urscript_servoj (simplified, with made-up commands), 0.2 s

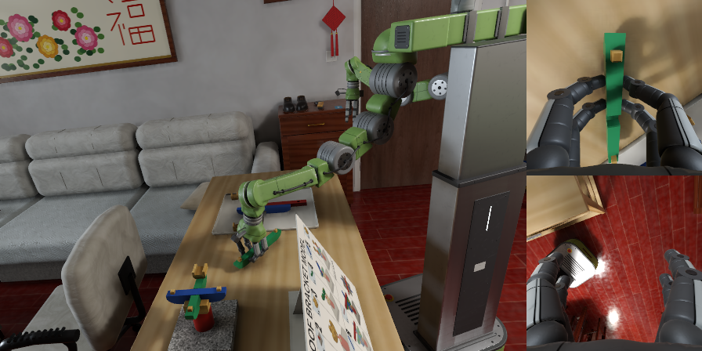R joints -22 59 4 56 110 162 167, 635 41 250, 1 4 -100, 82 -58 -2, 126, tips 18 -74 147, 18 74 147, -18 74 147, -18 -74 147. L joints 102 30 26 35 161 104 -102, 18 771 31, 21 13 -97, 81 53 25, 15, tips 18 14 146, 18 -17 146, -18 -17 146, -18 15 146. Torso joints 709. Base. Camera -879 889 705, 89 -20 -40, -26 -96 -12
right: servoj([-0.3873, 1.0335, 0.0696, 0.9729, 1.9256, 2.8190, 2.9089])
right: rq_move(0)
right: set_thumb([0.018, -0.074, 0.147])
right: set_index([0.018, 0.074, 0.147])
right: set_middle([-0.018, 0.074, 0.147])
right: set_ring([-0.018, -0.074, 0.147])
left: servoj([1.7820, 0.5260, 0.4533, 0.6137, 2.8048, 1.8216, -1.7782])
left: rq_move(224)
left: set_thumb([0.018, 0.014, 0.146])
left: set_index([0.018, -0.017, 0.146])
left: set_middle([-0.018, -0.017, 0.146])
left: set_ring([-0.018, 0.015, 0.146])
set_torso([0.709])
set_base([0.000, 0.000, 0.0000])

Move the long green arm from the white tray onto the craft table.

right: servoj([-0.3871, 1.0315, 0.0720, 0.9734, 1.9227, 2.8216, 2.9065])
left: servoj([1.7803, 0.5226, 0.4515, 0.6174, 2.8061, 1.8133, -1.7710])
left: rq_move(254)
left: set_thumb([0.018, 0.003, 0.142])
left: set_index([0.018, -0.001, 0.140])
left: set_middle([-0.018, -0.001, 0.140])
left: set_ring([-0.018, 0.001, 0.140])
set_base([0.000, 0.000, -0.0001])
